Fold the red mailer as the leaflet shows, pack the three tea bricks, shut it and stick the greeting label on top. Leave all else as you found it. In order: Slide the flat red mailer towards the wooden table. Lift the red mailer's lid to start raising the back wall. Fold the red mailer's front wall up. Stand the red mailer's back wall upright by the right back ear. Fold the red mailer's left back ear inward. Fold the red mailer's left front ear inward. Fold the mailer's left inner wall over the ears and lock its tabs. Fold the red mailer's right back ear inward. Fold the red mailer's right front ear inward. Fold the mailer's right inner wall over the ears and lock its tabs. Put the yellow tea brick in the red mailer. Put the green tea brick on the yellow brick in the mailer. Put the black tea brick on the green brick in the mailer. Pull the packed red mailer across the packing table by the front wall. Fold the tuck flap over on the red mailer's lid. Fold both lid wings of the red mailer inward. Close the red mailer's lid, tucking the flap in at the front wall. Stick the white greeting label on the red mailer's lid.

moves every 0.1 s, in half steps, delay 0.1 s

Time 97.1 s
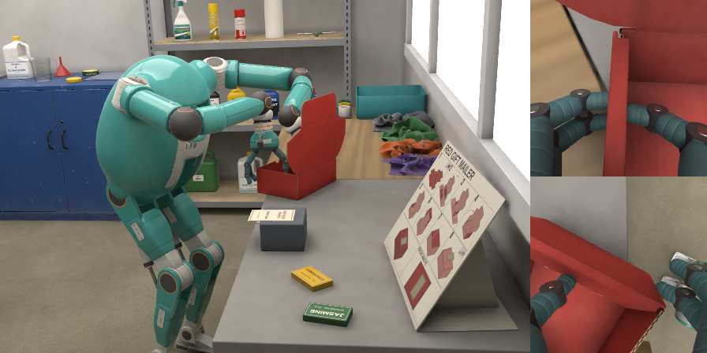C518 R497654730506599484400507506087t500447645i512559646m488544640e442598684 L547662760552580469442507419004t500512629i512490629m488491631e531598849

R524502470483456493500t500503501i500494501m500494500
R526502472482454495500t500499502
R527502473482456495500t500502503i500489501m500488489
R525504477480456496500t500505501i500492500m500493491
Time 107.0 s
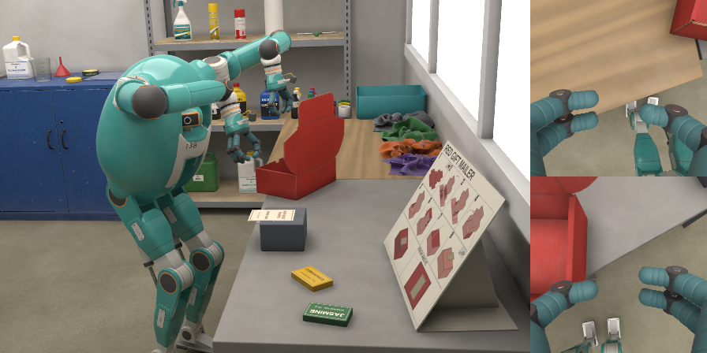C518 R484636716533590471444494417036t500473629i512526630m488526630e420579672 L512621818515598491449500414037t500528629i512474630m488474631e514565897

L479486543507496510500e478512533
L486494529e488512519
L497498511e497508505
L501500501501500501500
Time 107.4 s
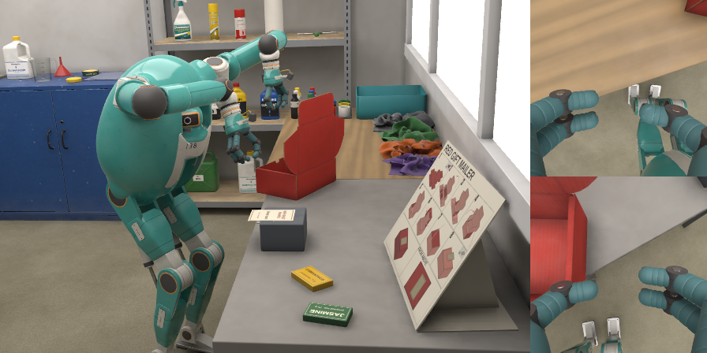C518 R484636716533590471444494417036t500473629i512526630m488526630e420579672 L508619827510599495451500413037t500528629i512474630m488474631e509566903

hold
hold
hold
hold
R497500503
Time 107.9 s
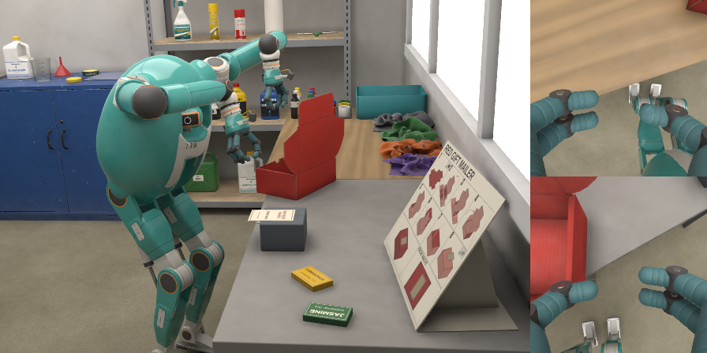C518 R484636716533590471444494417036t500473629i512526630m488526630e420579672 L508619827509599496451501413037t500528629i512474630m488474631e509567903

hold
hold
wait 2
B501498500
B501496501
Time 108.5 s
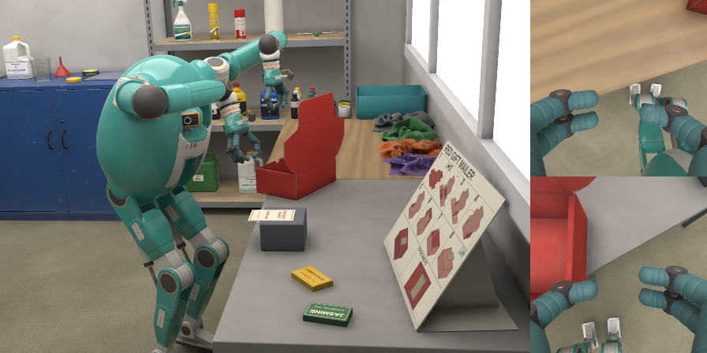C518 R484636717533590471444494417036t500473629i512526630m488526630e421579672 L508619827509599496451501413037t500528629i512474630m488474631e509567903

B501494502
L499500499 B502493502
B503492502
B503490502
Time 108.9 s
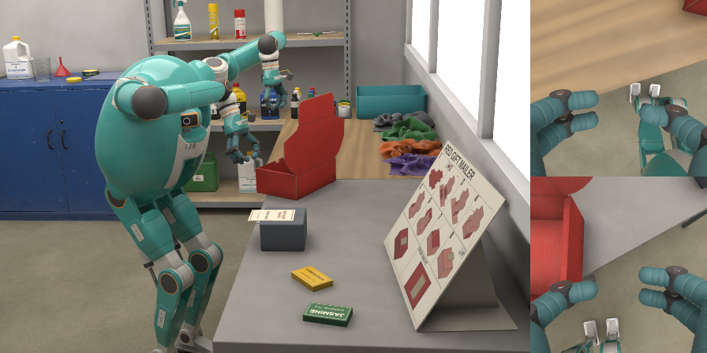C518 R484636714533590472445494417036t500473629i512526630m488526630e421579670 L507619824509599496452501412037t500528629i512474630m488474631e508567902

B503488503
B504486504
B504485504
B505484504
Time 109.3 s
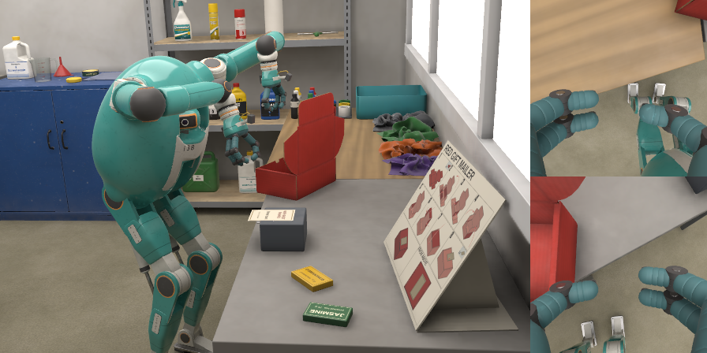C518 R483636709533590472445494416036t500473629i512526630m488526630e421579665 L506619820509599496452501412037t500528629i512474630m488474631e506567897

B505482504
B505480505
B506479506
B507478506
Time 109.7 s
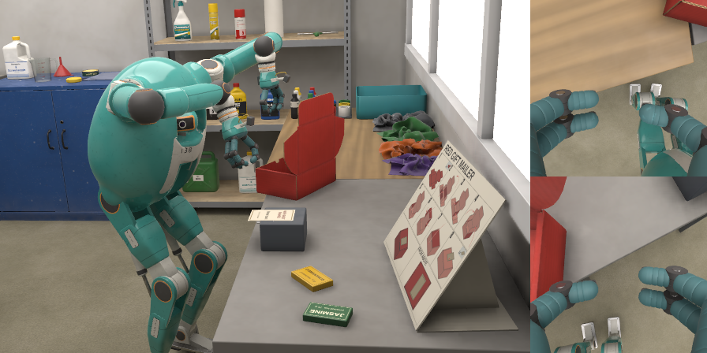C518 R483636702534590472447494416036t500473629i512526630m488526630e421579657 L503619813509599496454500411037t500528629i512474630m488474631e503567891

B507476506
B507475506
R499500499 B507473507
B508472507
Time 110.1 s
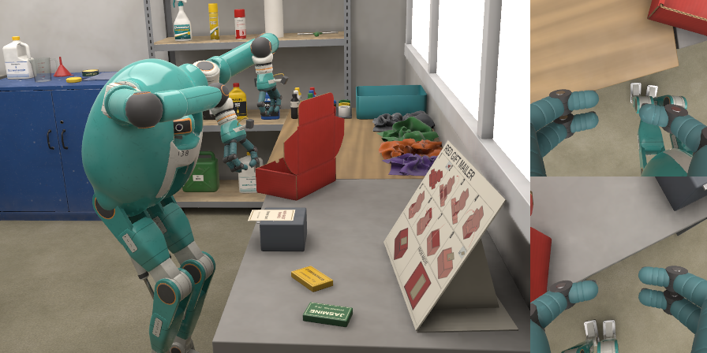C518 R482636693534590473448494415036t500473629i512526630m488526630e421579647 L501619804509600496455500410037t500528629i512474630m488474631e499567882

B509471507
B509470508
B509469508
B509468508
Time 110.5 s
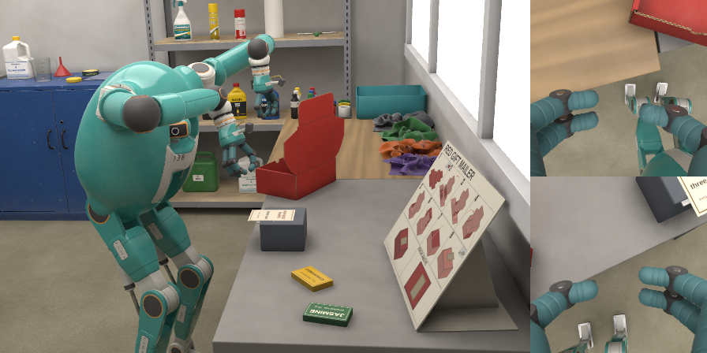C518 R482636681535590474450494413036t500473629i512526630m488526630e422579635 L498619793509600496458500409037t500528629i512474630m488474631e494567871

B509466509
B510466509
B510465509
B510464509
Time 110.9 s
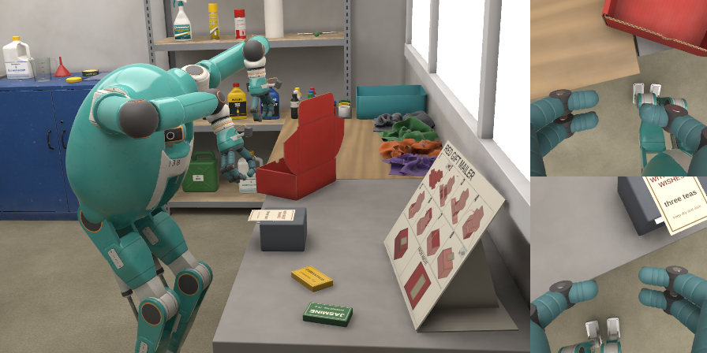C518 R482636669536590475452494412036t500473629i512526630m488526630e423579620 L495619781509599496460501408037t500528629i512474630m488474631e489567859

B511463509
B511463510
B511462510
B511461510
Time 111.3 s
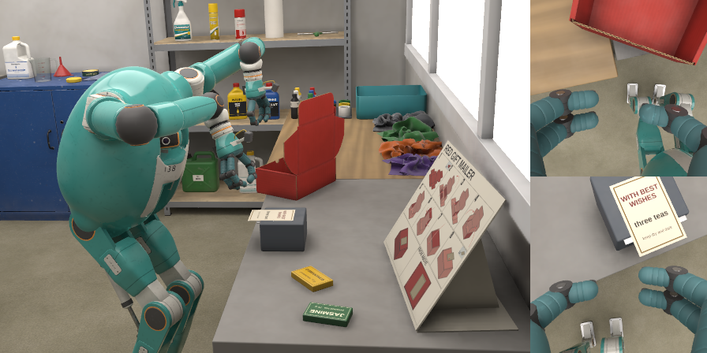C518 R482636654536590476455494411036t500473629i512526630m488526630e425579605 L492619767509600497463501407037t500528629i512474630m488474631e484567845

B511461510
B511461510
B512460510
B512460510
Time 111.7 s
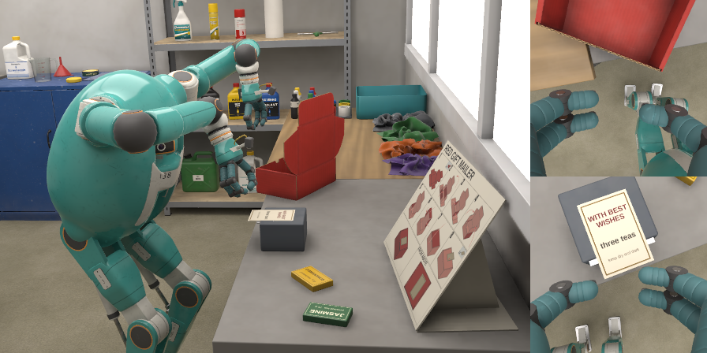C518 R483636639537590477458494410036t500473629i512526630m488526630e427579588 L489619752510599497466500406037t500528629i512474630m488474631e479567830

B512460510
B511460510
B511460511
B512459511
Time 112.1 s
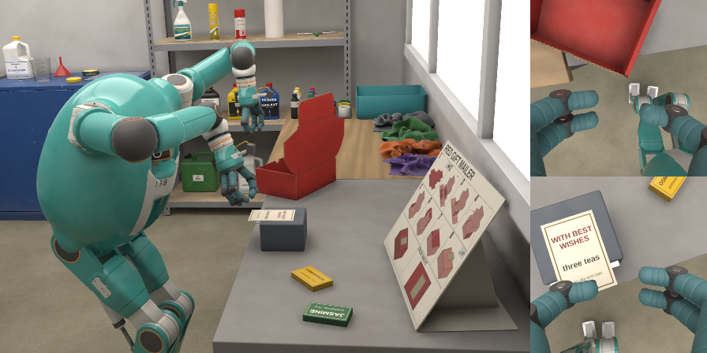C518 R484636624538590478461494408036t500473629i512526631m488526630e430579570 L487619736510600497468501405037t500528629i512474630m488474631e474567814

B512459510
B512460510
B512460510
B511460510
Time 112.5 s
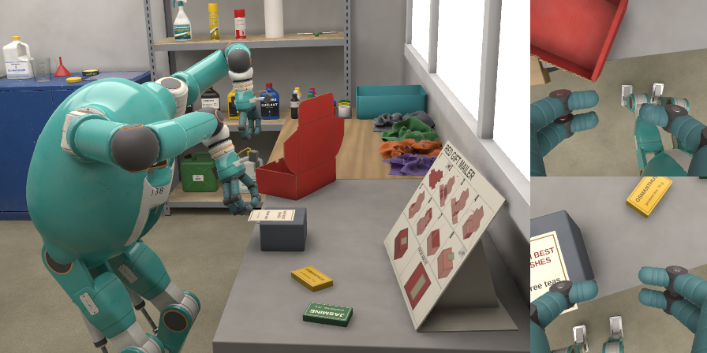C518 R486636608538590479464494407036t500473629i512526630m488526630e433579553 L485619721510600498472501404037t500528629i512474630m488474631e470567798

B511460510
B511461511
B511462510
B511462510
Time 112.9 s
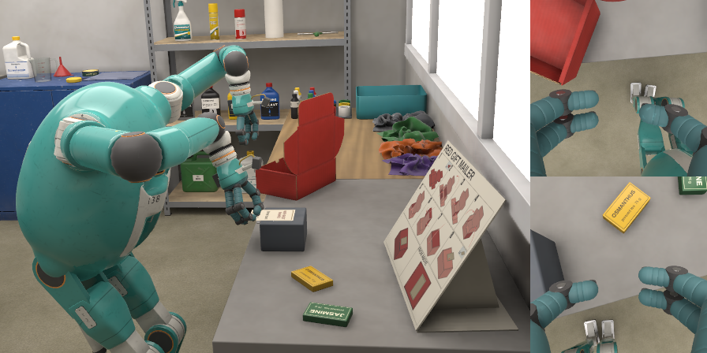C518 R488636593539590481467494406036t500473629i512526631m488526630e437579536 L484619706510599498475501403037t500528629i512474630m488474631e466567782

B511462510
B511463509
B511464509
B510465509
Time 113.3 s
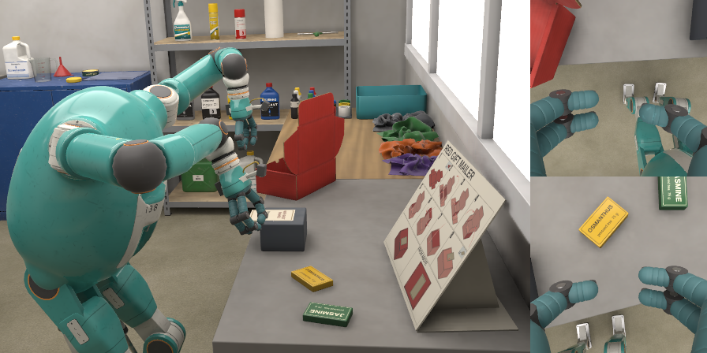C518 R491636578540590482469494405036t500473629i512526630m488526630e442579521 L483619691510599498477501403037t500528629i512474630m488474631e463567767

B510466509
B510466509
B509467508
B509469508
